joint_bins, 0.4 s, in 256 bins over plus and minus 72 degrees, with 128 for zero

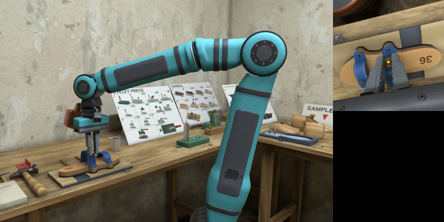R joints -15 -17 123 0 75 36, 454 104 95, 0 0 -100, 35 94 0, 12. Camera -189 782 386, 46 -87 -17, -89 -46 0

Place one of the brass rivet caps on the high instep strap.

128 129 131 128 124 128 0
